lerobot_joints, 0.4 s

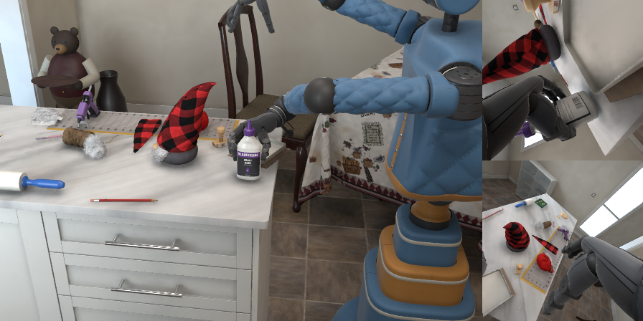R joints 110 20 -70 79 68 -98 55, 591 -92 1271, 0 0 -100, 100 0 0, 96, tips 17 -13 122, 29 106 124, 6 107 125, -18 107 121. L joints 93 6 -116 85 38 -114 54, 562 173 989, 0 93 -38, -100 1 0, 59, tips 17 -9 124, 27 -84 125, 6 -85 124, -16 -85 121. Torso joints 385. Camera 414 1531 1715, 11 -87 -48, -99 -13 1
{"right_j1.pos": 110.3, "right_j2.pos": 19.7, "right_j3.pos": -69.7, "right_j4.pos": 79.4, "right_j5.pos": 68.0, "right_j6.pos": -98.4, "right_j7.pos": 54.6, "right_grip.pos": 100, "right_thumb_x.pos": 16.8, "right_thumb_y.pos": -12.7, "right_thumb_z.pos": 121.9, "right_index_x.pos": 29.1, "right_index_y.pos": 105.9, "right_index_z.pos": 123.5, "right_middle_x.pos": 5.6, "right_middle_y.pos": 107.0, "right_middle_z.pos": 124.6, "right_ring_x.pos": -18.0, "right_ring_y.pos": 106.8, "right_ring_z.pos": 121.1, "left_j1.pos": 93.3, "left_j2.pos": 6.1, "left_j3.pos": -116.0, "left_j4.pos": 85.0, "left_j5.pos": 37.5, "left_j6.pos": -114.2, "left_j7.pos": 54.2, "left_grip.pos": 61, "left_thumb_x.pos": 16.9, "left_thumb_y.pos": -9.3, "left_thumb_z.pos": 123.7, "left_index_x.pos": 26.9, "left_index_y.pos": -83.9, "left_index_z.pos": 124.7, "left_middle_x.pos": 5.6, "left_middle_y.pos": -85.0, "left_middle_z.pos": 124.4, "left_ring_x.pos": -16.0, "left_ring_y.pos": -84.6, "left_ring_z.pos": 120.7, "t1.pos": 384.7}

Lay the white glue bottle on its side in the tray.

{"right_j1.pos": 110.3, "right_j2.pos": 19.7, "right_j3.pos": -69.7, "right_j4.pos": 79.5, "right_j5.pos": 68.0, "right_j6.pos": -98.4, "right_j7.pos": 54.6, "right_grip.pos": 100, "right_thumb_x.pos": 16.8, "right_thumb_y.pos": -12.7, "right_thumb_z.pos": 121.9, "right_index_x.pos": 29.1, "right_index_y.pos": 105.9, "right_index_z.pos": 123.5, "right_middle_x.pos": 5.6, "right_middle_y.pos": 107.0, "right_middle_z.pos": 124.6, "right_ring_x.pos": -18.0, "right_ring_y.pos": 106.8, "right_ring_z.pos": 121.1, "left_j1.pos": 99.7, "left_j2.pos": 10.2, "left_j3.pos": -108.7, "left_j4.pos": 91.5, "left_j5.pos": 43.4, "left_j6.pos": -112.8, "left_j7.pos": 52.1, "left_grip.pos": 46, "left_thumb_x.pos": 19.0, "left_thumb_y.pos": -40.1, "left_thumb_z.pos": 118.5, "left_index_x.pos": 26.0, "left_index_y.pos": -66.4, "left_index_z.pos": 122.7, "left_middle_x.pos": 5.6, "left_middle_y.pos": -75.5, "left_middle_z.pos": 122.7, "left_ring_x.pos": -16.1, "left_ring_y.pos": -80.7, "left_ring_z.pos": 120.6, "t1.pos": 385.0}
